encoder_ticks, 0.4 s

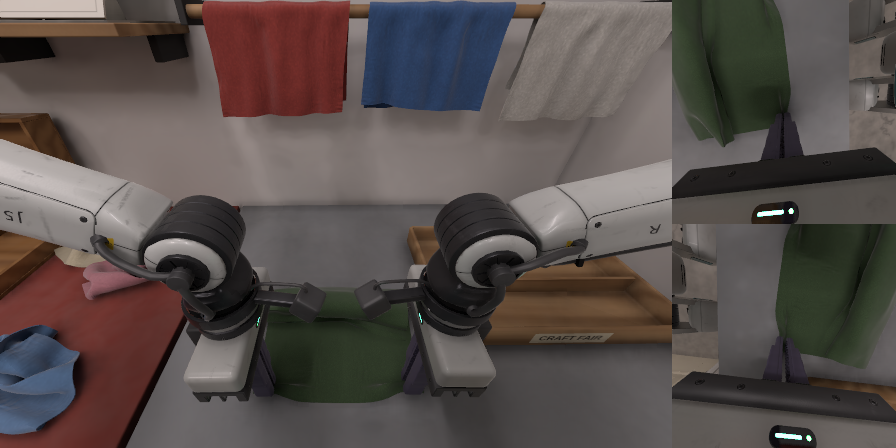R joints 117 34 -114 129 -77 68 -3, 323 -107 14, 0 4 -100, 100 1 0, 6. L joints 125 29 -121 129 -72 61 -3, 319 99 14, 0 -4 -100, -100 0 0, 3. Torso joints 210. Base. Camera 156 0 413, 80 0 -60, 0 -100 0
3378,2440,753,3512,1172,2824,2015,6,3465,2382,669,3512,1225,2736,2013,3,210,0,0,2048

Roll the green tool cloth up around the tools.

3375,2439,751,3506,1170,2823,2010,3,3461,2384,666,3508,1220,2734,2009,0,209,0,0,2048
